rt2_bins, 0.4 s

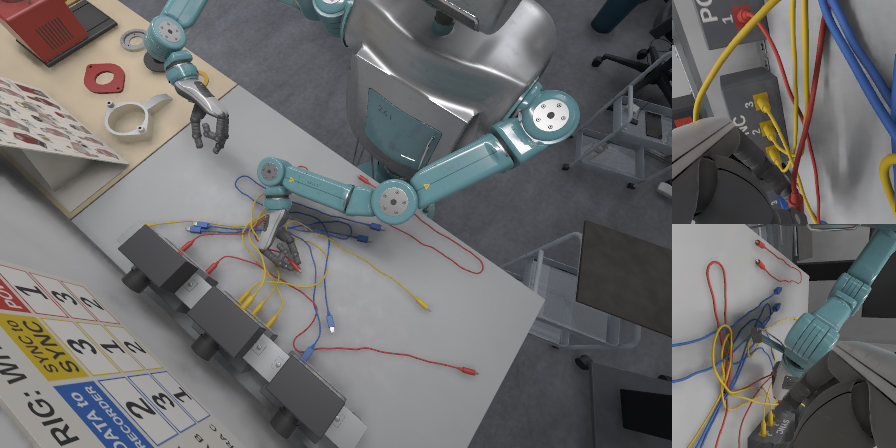R 484 -318 173, 65 24 -72, -34 94 0, 14, tips 15 26 125, 15 67 125, 6 44 74. L 554 -9 45, 9 83 -55, -99 11 0, 1, tips 13 -35 124, 17 -57 126, 6 -45 62. Base. Camera 659 174 809, -31 -20 -93, -62 78 4

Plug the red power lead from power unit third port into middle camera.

0 128 128 128 128 128 128 217 128 128 128 128 128 128 128 128 128 125 123 155 128 129 73 255 129 126 127 128 130 127 128 128 128 128 128 128
